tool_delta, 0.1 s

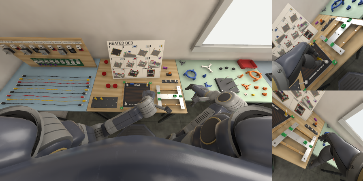R 340 534 228, 0 100 0, 0 0 100, 96, tips 15 -12 123, 21 106 124, 4 106 125, -13 107 122, -28 104 102. L 90 588 218, 0 100 0, -28 0 -96, 1, tips 15 -35 125, 16 -56 126, 7 -44 64, -10 -42 58, -22 -41 52. Base. Head 0 63. Camera 684, 0 89 45, 100 0 0

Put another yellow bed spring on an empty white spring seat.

R501500500 L500500506500501500499t501492498i501508497m500500500r500500500l501500500 E500500
